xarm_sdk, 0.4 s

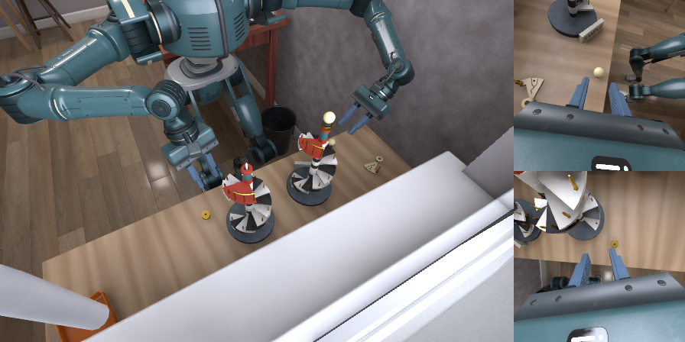R 472 -232 148, 32 8 -94, 20 -98 -1, 35. L 480 248 67, -4 -71 -71, -100 6 0, 37. Base. Camera 833 -307 677, -49 29 -82, 53 85 -1
right.set_servo_cartesian([471.5, -231.9, 148.0, -179.4, -19.4, 11.3])
right.set_gripper_position(269)
left.set_servo_cartesian([480.3, 248.4, 67.5, -179.8, -44.9, -93.6])
left.set_gripper_position(287)
base.move(0.0, 0.0, 0.0)

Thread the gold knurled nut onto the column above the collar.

right.set_servo_cartesian([482.0, -260.9, 86.5, -179.5, -4.9, 18.8])
left.set_servo_cartesian([480.1, 248.2, 67.1, -179.8, -44.9, -93.5])
base.move(-0.2, -0.2, 0.0)
